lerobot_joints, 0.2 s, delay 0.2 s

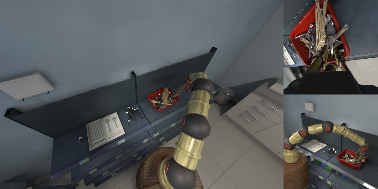R joints 35 52 15 55 21 71 -40, 673 -340 138, 3 40 -92, -8 -91 -40, 24. Torso joints 447. Base. Camera 58 169 957, 65 -13 -75, -20 -98 0
{"j1.pos": 35.5, "j2.pos": 52.1, "j3.pos": 15.1, "j4.pos": 55.5, "j5.pos": 21.5, "j6.pos": 70.9, "j7.pos": -39.9, "grip.pos": 18, "t1.pos": 447.5, "forward.pos": 0.0, "left.pos": 0.0, "turn_left.pos": 0.0}

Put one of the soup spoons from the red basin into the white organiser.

{"j1.pos": 34.9, "j2.pos": 53.4, "j3.pos": 15.9, "j4.pos": 55.3, "j5.pos": 22.0, "j6.pos": 68.8, "j7.pos": -40.3, "grip.pos": 18, "t1.pos": 447.4, "forward.pos": 0.0, "left.pos": -0.2, "turn_left.pos": 0.0}
